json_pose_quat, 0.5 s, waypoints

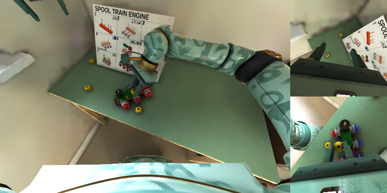R 455 44 93, -25 43 -87, 86 50 0, 29. L 613 304 315, 44 25 -86, 51 -86 1, 78. Base. Camera 213 -1 447, 51 -1 -86, -1 -100 0
{"right": {"position": [0.455, 0.044, 0.093], "rotation": [0.223, -0.482, -0.837, -0.129], "gripper": 0.029}, "left": {"position": [0.613, 0.304, 0.315], "rotation": [0.065, -0.931, -0.258, -0.252], "gripper": 0.078}, "base": [0.000, 0.000, 0.000]}

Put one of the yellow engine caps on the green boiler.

{"right": {"position": [0.475, 0.071, 0.079], "rotation": [0.223, -0.482, -0.838, -0.129], "gripper": 0.019}, "left": {"position": [0.612, 0.304, 0.315], "rotation": [0.065, -0.931, -0.258, -0.251]}, "base": [0.000, 0.000, 0.001]}
